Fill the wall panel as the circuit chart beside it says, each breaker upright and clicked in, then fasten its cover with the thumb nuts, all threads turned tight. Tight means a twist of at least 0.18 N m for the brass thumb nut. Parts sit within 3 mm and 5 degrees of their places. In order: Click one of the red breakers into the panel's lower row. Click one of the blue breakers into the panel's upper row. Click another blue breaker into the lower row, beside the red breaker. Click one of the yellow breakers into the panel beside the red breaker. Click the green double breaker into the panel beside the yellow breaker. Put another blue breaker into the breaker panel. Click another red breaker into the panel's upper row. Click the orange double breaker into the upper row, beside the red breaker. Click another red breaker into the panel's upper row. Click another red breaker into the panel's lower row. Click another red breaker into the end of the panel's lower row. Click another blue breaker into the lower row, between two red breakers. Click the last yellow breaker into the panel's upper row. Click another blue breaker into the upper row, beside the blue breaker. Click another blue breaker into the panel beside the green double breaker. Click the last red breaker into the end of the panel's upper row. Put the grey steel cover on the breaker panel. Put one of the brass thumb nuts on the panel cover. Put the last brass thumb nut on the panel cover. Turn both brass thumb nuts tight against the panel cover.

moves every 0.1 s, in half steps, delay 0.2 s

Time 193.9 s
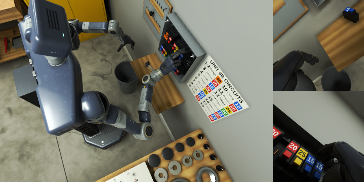C567 R571682383591500541498400504088t515495623i524599626m506598625r490542557l478541552e516712283 L489740442481598492411480460096t515512623i523396625m506394625r490460566l478461559e400701455

R450540496490498520500r500500504l500501503
R458554506486496526500t500502501r500500502l500500502
R462562513485496529500r500500502
R464566517485496529500r500500502
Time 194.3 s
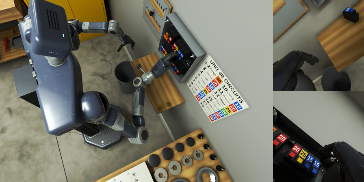C567 R559689381590513542509401510096t515487623i524606624m506606625r490541563l478541557e510717279 L489740442482598492411480460096t515512623i523396625m506394625r490460566l478461559e400701455

R465566516485496531500l501500501e482516508
R467566516483496531500r500500501l501500501e485512512
R467566516483496531500e486514513
R471566519483496531500l500499501e489514518
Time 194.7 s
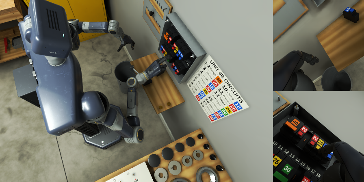C567 R551705385583538542531408523096t515488623i524606624m506606625r490541565l478540558e504722279 L489740442481598492411480460096t515512623i523396625m506394625r490460566l478461559e400701455

R476566523483496531500e493510523
R488566527485496531500e501504527
R498566530485496531500e509500533
R502566531483496531500e516496535
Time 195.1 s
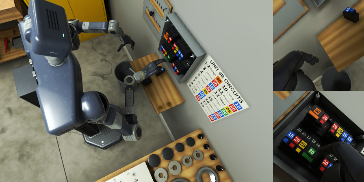C567 R545721390570561537551421535096t515488623i524606624m506606625r490541566l478539559e502725283 L489740442482598492411480460096t515512623i523396625m506394625r490460566l478461559e400701455

R503566533483496531500e521492537
R505566534485496531500e525488540
R505566534485496531500e525484540
R503564533485496531500e525482542
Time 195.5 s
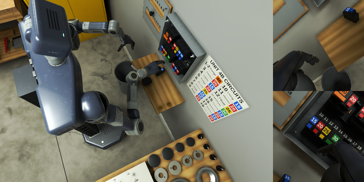C567 R545737398552580530566440545096t515488623i524606624m506606625r490541566l478539560e504724290 L489740442481598492411480460096t515512623i523396625m506394625r490460566l478461559e400701455

R504560528486496528500e523482541
R503546522488498521500
R501528515492498513500
R499512504
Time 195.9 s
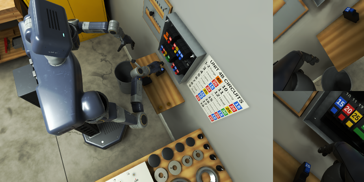C567 R546751405532592522576461553096t515488623i524606624m506606625r490541566l478539560e510721299 L489740442482598492411480460096t515512623i523396625m506394625r490460566l478461559e400701455

R499502498501500502500
hold
hold
hold
